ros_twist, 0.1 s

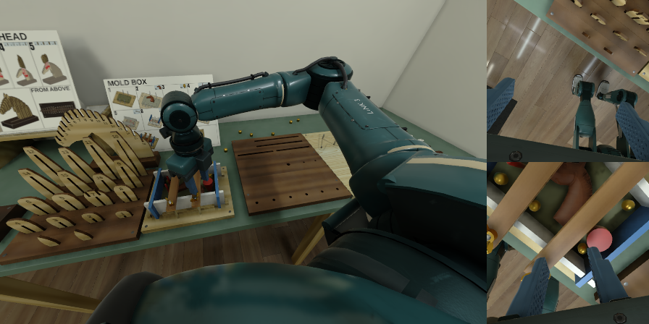R 408 -90 93, 0 1 -100, 57 -82 -1, 43. L 438 325 298, 0 0 -100, 0 -100 0, 110. Base. Head -31 43. Camera 100 -43 440, 62 -38 -68, -52 -85 0

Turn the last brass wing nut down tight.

right_twist: {linear: {x: -0.065, y: -0.037, z: -0.003}, angular: {x: 0.00, y: 0.00, z: 0.00}}
right_gripper: {position: 0.042}
left_twist: {linear: {x: 0.000, y: 0.000, z: 0.000}, angular: {x: 0.00, y: 0.00, z: 0.00}}
left_gripper: {position: 0.110}
cmd_vel: {linear: {x: 0.000, y: 0.000}, angular: {z: 0.00}}
head: {pan: 0.00, tilt: 0.00}
